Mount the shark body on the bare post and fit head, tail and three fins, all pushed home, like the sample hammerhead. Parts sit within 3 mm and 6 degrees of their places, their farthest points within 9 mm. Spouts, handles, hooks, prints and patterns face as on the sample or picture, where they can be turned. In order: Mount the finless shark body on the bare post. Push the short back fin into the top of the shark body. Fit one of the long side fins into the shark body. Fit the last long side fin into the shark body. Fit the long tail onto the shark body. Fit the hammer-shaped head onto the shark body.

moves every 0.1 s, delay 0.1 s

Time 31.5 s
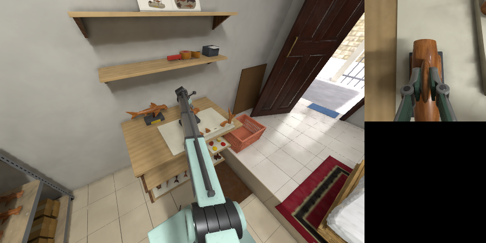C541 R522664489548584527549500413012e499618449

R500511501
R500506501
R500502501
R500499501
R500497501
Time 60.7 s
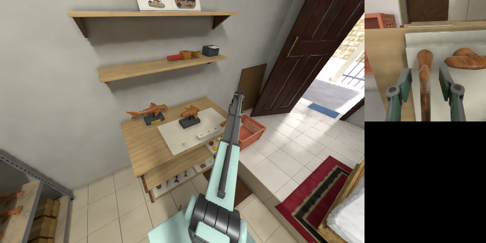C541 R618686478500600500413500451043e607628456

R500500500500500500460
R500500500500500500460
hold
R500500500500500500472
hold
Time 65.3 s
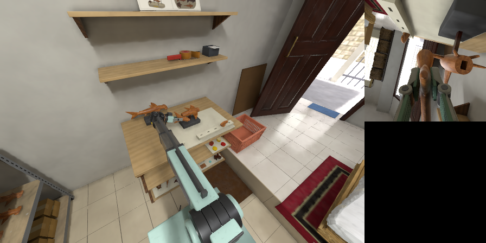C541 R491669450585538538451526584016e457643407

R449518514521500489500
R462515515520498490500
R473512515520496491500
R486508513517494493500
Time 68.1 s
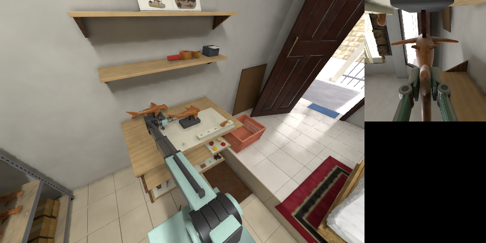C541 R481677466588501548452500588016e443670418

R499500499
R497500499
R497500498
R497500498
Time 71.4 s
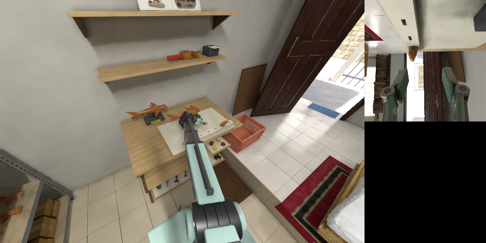C541 R548676451571557542449501586053e511640402

R568502519495501509500
R567505520495501510500
R566508519494501510500
R560513518494502511500
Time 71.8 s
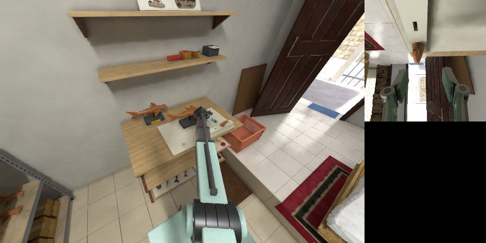C541 R572677457564567537450501586053e534636412

R552516516494502510500
R537517512496502508500
R523515508497501506500
R510510504
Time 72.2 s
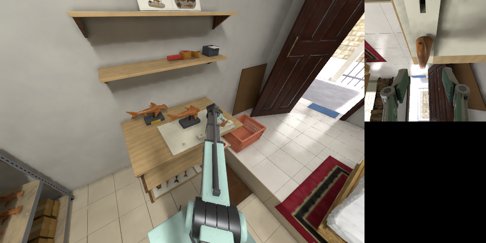C541 R591682463556577531451500587053e554636421

hold
hold
R500500500
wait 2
R507508503
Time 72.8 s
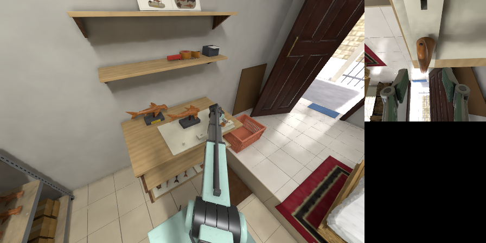C541 R593685464554579530452500588053e557637423

R512515506
R516520508
R514520508
R511516506
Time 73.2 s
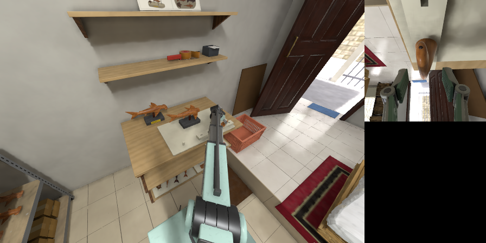C541 R597689466554579530452500588053e560641425

R508511505
R505507503
R502503501
hold
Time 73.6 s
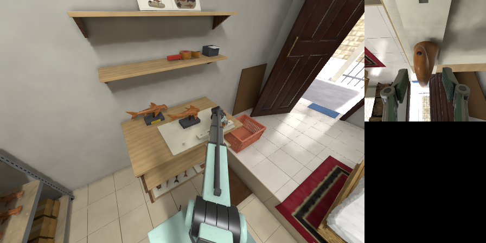C541 R600693468554579530452500588053e563645427

R500500499500500500460
R500500500500500500460
R500500500500500500460
R500500500500500500460
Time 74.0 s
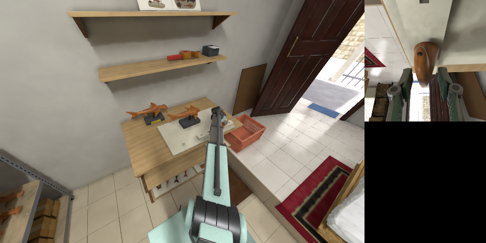C541 R600693468554579530452500588029e563645427

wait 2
R500499500
R500496500
R500492500
R500485500
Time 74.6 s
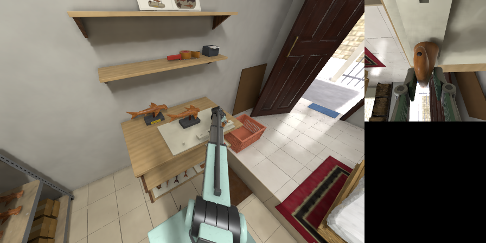C541 R600693468554579530452500588026e563645427

R500479500
R500473500
R500472500
R500480500
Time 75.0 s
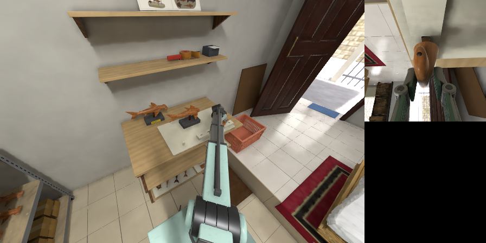C541 R600687468554579530452500588026e563639427

hold
hold
hold
R497500503501498503500
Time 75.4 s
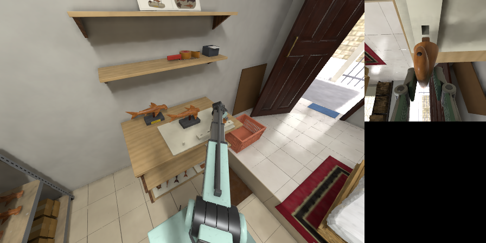C541 R600682468554579530452500588026e563635427

R493500507502495507500
R488500512503491512500
R485501516504488516500
R482501519505487519500
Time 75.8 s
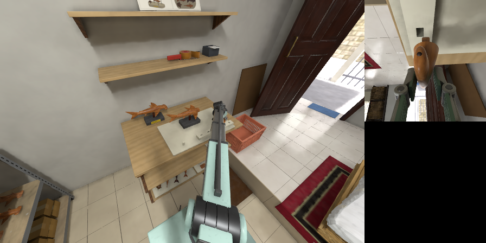C541 R598682470547582533448495585026e565634426

R482501520506486520500
R481500520506486520500
R481500519506486520500
R481500519506486520500
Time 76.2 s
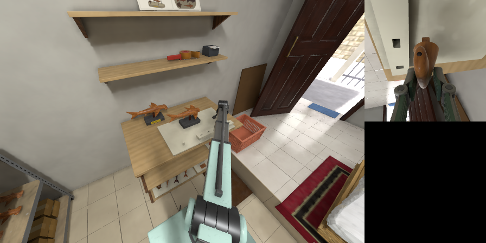C541 R592682476521587544438477575026e572632427

R482500519506486520500
R481500519506486520500
R481499518505486520500
R481499518505486520500
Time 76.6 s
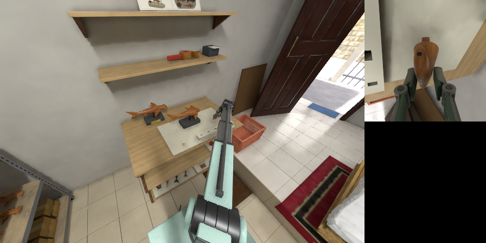C541 R585682483493586551434457562026e581632430

R481499518506486520500
R481500519506486520500
R481500519506487520500
R480499519506486520500
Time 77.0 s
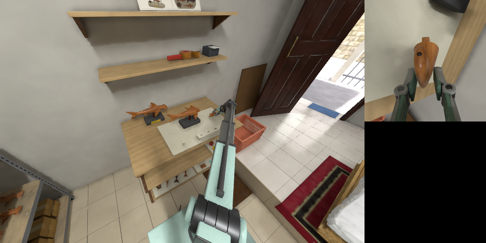C541 R579682489465577553437438548026e589637436

R480499519506486520500
R481499519506486520500
R482499519506486520500
R482498519506487520500
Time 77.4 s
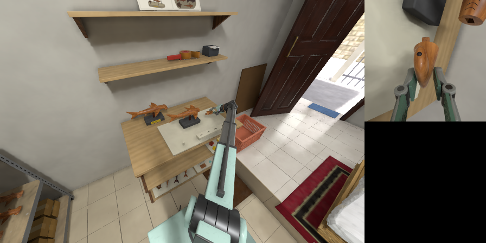C541 R572682496440562550447422533026e596644444

R482498518506486520500
R482499517505486520500
R482499516505486520500
R483498514506486520500
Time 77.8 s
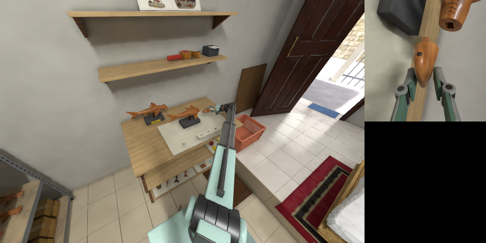C541 R565682502420542542463409520026e601654456

R484499512506487520500
R486499510506487520500
R487498507506487518500
R490499504505488516500
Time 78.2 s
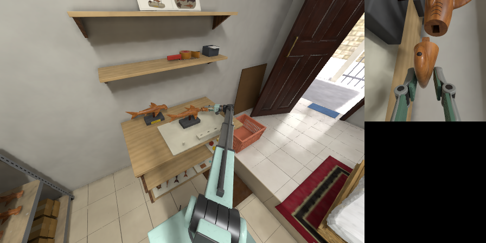C541 R560681507406519530483402509026e604666467

R493498502504491513500
R494499499503494509500
R494499497502496506500
hold
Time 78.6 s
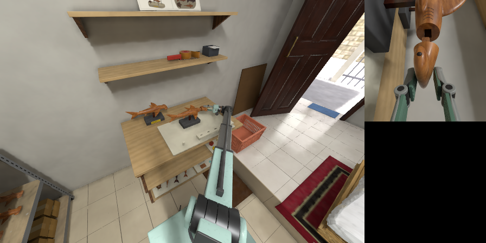C541 R557681508402501519499400503026e604674474

hold
R500500500
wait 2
R499498499500500499500
R498497499
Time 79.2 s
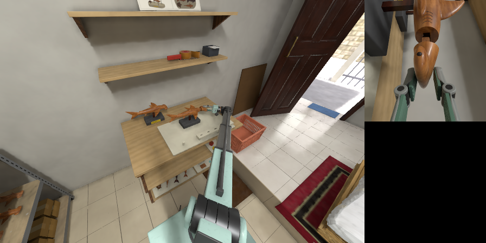C541 R556681507402499517502400502026e603676475

R497497498501500499500
R496499498
R495500497
R493499496
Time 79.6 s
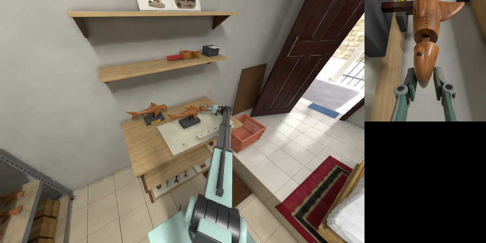C541 R555680506402500517501400501026e602674474

R491499496
R491499496
R489499495
R487499494
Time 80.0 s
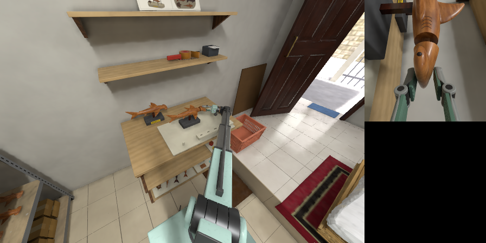C541 R553679505402499518501400501026e600674473

R486500493
R484500492
R483500492
R484500492
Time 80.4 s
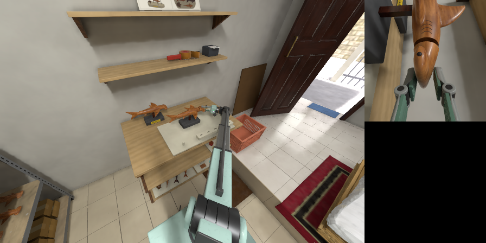C541 R550679504402499518501400501026e598674471

R487500494
hold
R494500498
R498500500
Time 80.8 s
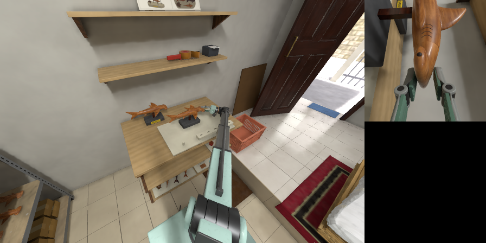C541 R549679503402499518501400501026e596674470

R500500501
R501500502
hold
hold
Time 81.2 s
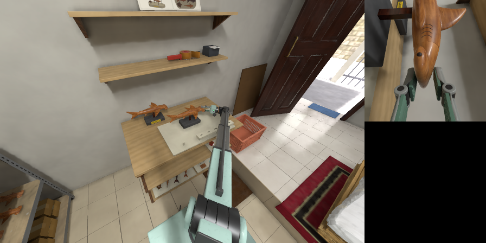C541 R550679504402499517501400501026e597674471

hold
R500500501500500499521
R500500500
hold
R501500500
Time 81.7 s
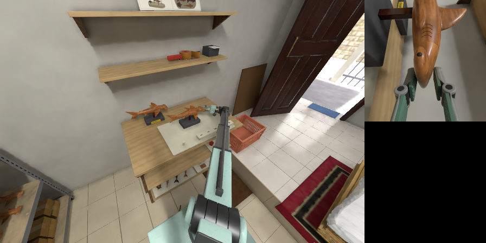C541 R549679504401500517500400501029e597674471

R501500500
R503500499
R511500498
R520500495
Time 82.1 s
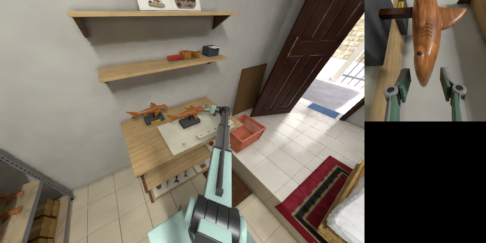C541 R550679504401500517500400501047e597673471

R529496489500500496500
R535491480499500491540
R535482467498500485540
R531476457497500481540
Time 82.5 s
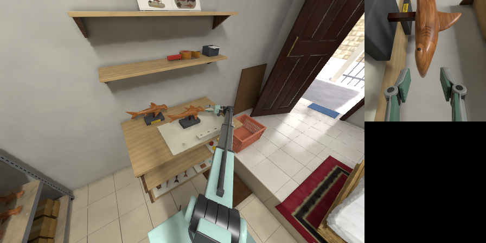C541 R560678499402506517494400501047e605670468

R526473455497500481540
R521476459497500483527
R516482469497500487500
R511487479498500491500
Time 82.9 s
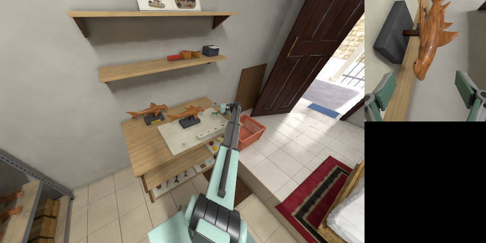C541 R569669485405528517473404505094e611652454

R506493488
hold
R501499499500499499500
hold
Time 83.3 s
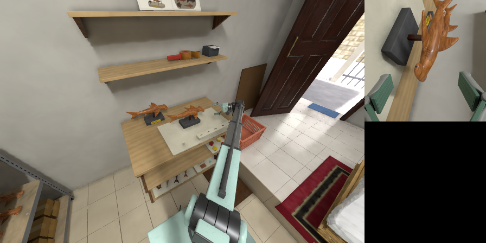C541 R571666480407534516467406506096e613645449

hold
hold
hold
hold
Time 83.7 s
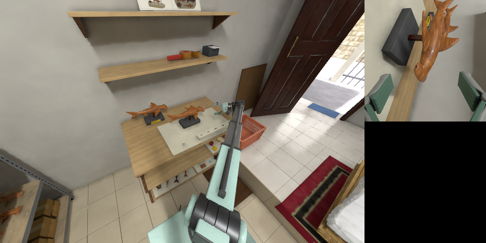C541 R571666480407534516466406506096e613644449

hold
hold
hold
hold
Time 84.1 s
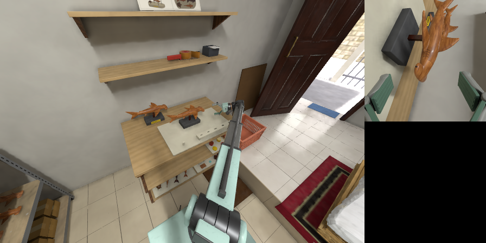C541 R571666480407534516467406506096e613645449

hold
hold
hold
hold
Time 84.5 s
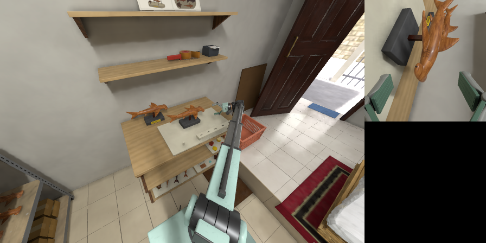C541 R571666480407534516467406506096e613645449

done
